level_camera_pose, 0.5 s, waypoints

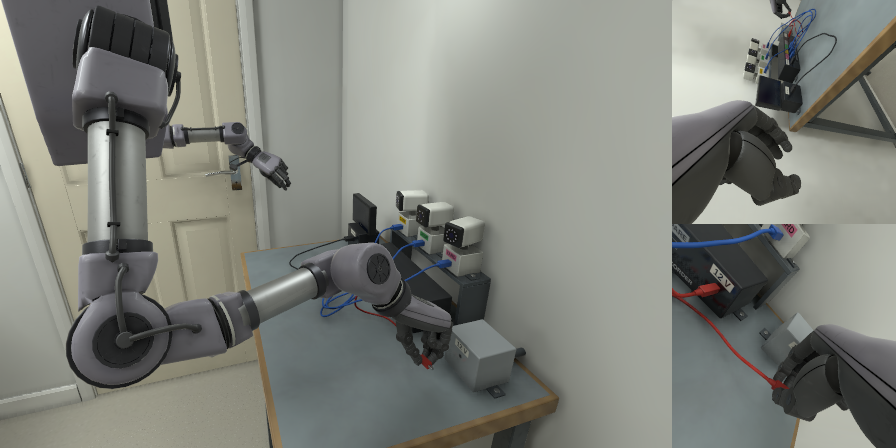R 152 450 501, 11 98 -14, 92 -5 39, 5, tips 15 38 123, 21 58 126, 5 58 125, -12 43 55, -28 40 51. L -200 362 1294, 51 81 29, -64 13 75, 29, tips 15 -25 124, 22 -69 125, 5 -69 125, -11 -40 66, -27 -38 59. Base. Camera 514, 0 37 93, 100 0 0
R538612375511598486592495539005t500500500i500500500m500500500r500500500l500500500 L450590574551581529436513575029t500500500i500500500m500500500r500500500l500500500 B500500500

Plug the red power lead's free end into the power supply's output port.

R535612374519597486571496570000t505530485i498478490m500482490r500499501 L450590573551581529436513575029t500499500i500501500r500500499
